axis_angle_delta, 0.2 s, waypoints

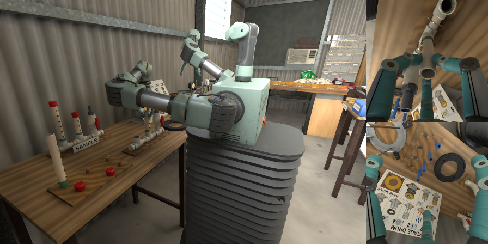R 461 -439 346, 0 0 -100, 0 100 0, 142, tips 0 -82 147, 71 41 147, -71 41 147. L 505 28 167, 2 -3 -100, 53 85 -1, 18, tips 0 17 144, 12 -9 144, -15 -9 145. Base. Camera -128 761 482, 45 -82 -35, -87 -49 0

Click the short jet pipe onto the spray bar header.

right position: 0.1 0.0 -0.1; rotation: -0.49 0.87 -0.10 0.1
left position: 0.0 0.0 -2.0; rotation: 0.51 0.86 0.06 0.6; gripper: 3.9; thumb: 0.0 -3.5 -2.6; index: -4.1 2.5 -4.5; middle: 4.3 2.6 -4.7
base: 0.0 0.0 0.0
